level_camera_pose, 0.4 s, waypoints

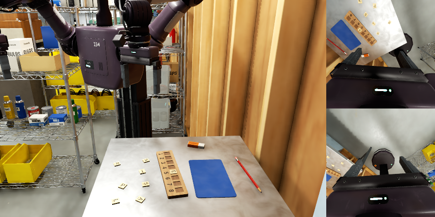R -529 171 767, 0 100 0, -82 0 58, 110. L -70 207 717, 0 100 0, -82 0 58, 110. Camera 1361, 0 36 93, 100 1 0
R368543442500600500418500558110 L482552429500600500418500558110

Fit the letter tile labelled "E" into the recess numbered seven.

L490557421500600501411500546063
